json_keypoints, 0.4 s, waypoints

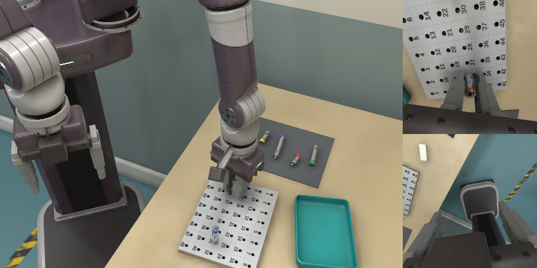R 410 54 208, 0 0 -100, 0 -100 0, 94. L 386 359 34, 0 -1 -100, -84 -54 1, 22. Camera 892 140 722, -69 20 -70, 29 96 -1
{"right": {"points": [410.6, 53.9, 328.0, 410.3, 110.6, 207.9, 410.4, -3.4, 208.1]}, "left": {"points": [386.4, 359.7, 154.0, 368.7, 347.7, 34.1, 403.5, 370.3, 33.9]}}

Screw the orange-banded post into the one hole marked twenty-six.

{"right": {"points": [410.6, 53.6, 327.9, 410.5, 110.5, 207.9, 410.6, -3.5, 208.0]}, "left": {"points": [385.7, 359.0, 153.7, 383.7, 338.0, 33.7, 387.8, 379.4, 33.6]}}
